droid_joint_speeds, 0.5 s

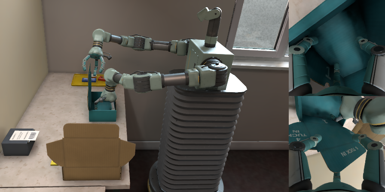R joints 84 25 -63 53 -106 98 93, 669 -114 1021, 11 64 -76, 9 75 65, 89, tips 0 -52 147, 46 26 147, -46 27 147. L joints 82 5 -101 66 -125 87 41, 586 -8 802, 13 0 -99, 99 3 13, 105, tips 0 61 147, 52 -31 147, -52 -30 147. Torso joints 339. Base. Camera 547 1366 1627, -12 -88 -46, -99 9 8

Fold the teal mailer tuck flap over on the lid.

[-0.14, 0.14, 0.08, 0.37, -0.01, -0.29, -0.31, 0.37, 0.000, 0.000, 0.000, 0.000, 0.000, 0.000, 0.000, 0.000, 0.000, 0.00, 0.00, 0.00, 0.00, 0.00, 0.00, 0.00, 0.22, 0.000, 0.000, 0.000, 0.000, 0.000, 0.000, -0.003, -0.002, 0.000, 0.000, 0.000, 0.000, 0.000]
